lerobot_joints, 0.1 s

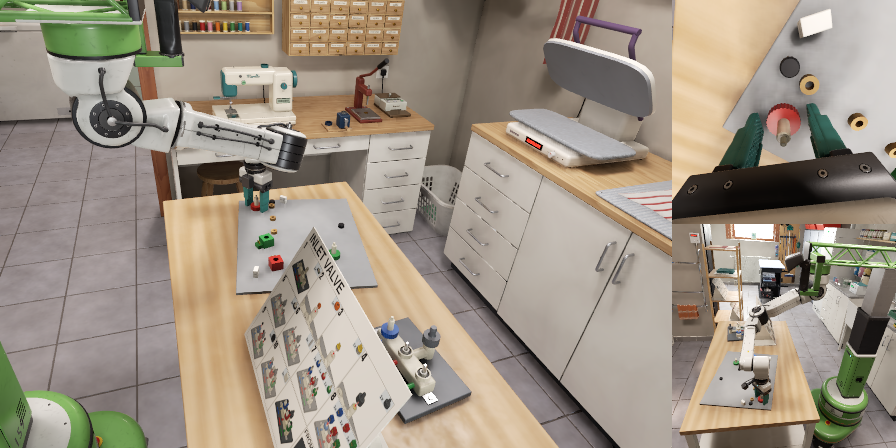R joints -11 69 -101 73 -107 74 49, 640 415 23, 0 0 -100, 63 -78 0, 54. Torso joints 564. Base. Camera 466 -865 769, 28 80 -53, 95 -29 7
{"j1.pos": -11.0, "j2.pos": 69.2, "j3.pos": -100.8, "j4.pos": 73.2, "j5.pos": -107.4, "j6.pos": 74.5, "j7.pos": 49.4, "grip.pos": 57, "t1.pos": 564.4, "forward.pos": 0.0, "left.pos": 0.0, "turn_left.pos": 0.0}

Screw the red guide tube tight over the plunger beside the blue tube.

{"j1.pos": -10.9, "j2.pos": 69.3, "j3.pos": -100.8, "j4.pos": 73.2, "j5.pos": -107.4, "j6.pos": 74.5, "j7.pos": 49.4, "grip.pos": 14, "t1.pos": 564.4, "forward.pos": 0.0, "left.pos": -0.1, "turn_left.pos": 0.0}
